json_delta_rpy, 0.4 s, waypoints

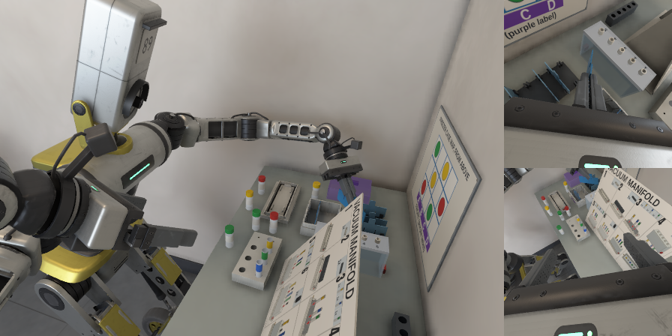R 334 -235 366, 35 72 -60, 92 -38 7, 110. L 601 274 126, 50 -60 -63, -77 -64 0, 1. Base. Camera 561 -523 658, -27 82 -51, 94 33 3

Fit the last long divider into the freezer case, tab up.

{"left": {"position": {"x": -38.0, "y": 8.0, "z": 4.8}, "rotation": {"roll": 0.2, "pitch": -0.2, "yaw": -26.4}, "grip": 0.00}, "base": {"forward": -0.2, "left": 0.0, "turn_left": 0.0}}
